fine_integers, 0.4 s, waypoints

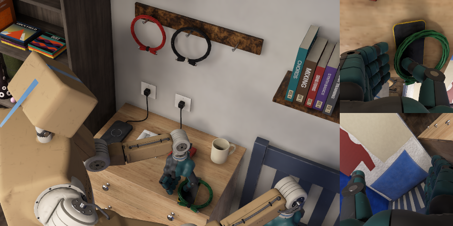R 662 -243 258, 0 0 -100, 0 100 0, 156, tips 0 -96 181, 43 93 184, 14 93 184, -14 93 184, -43 93 184. L 520 237 32, 6 -4 -100, 75 -66 7, 30, tips 0 27 178, 43 -29 184, 14 -29 184, -14 -29 184, -43 -29 184. Camera 44 -884 1542, 25 70 -67, 95 -31 4
66159,-24257,25765,2,-31388,22,15640,0,-9582,18063,4273,9286,18368,1424,9286,18367,-1425,9286,18368,-4273,9286,18367,51968,23746,3178,28056,12628,577,2995,0,2694,17847,4273,-2881,18356,1424,-2881,18356,-1425,-2881,18356,-4273,-2881,18356

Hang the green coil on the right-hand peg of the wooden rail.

66248,-24235,25738,3,-31401,20,15640,0,-9581,18064,4273,9284,18368,1424,9284,18368,-1424,9284,18368,-4273,9284,18368,51870,23757,2963,28158,12724,476,4300,0,4034,18236,4273,-2876,18394,1424,-2876,18394,-1424,-2876,18394,-4273,-2876,18394
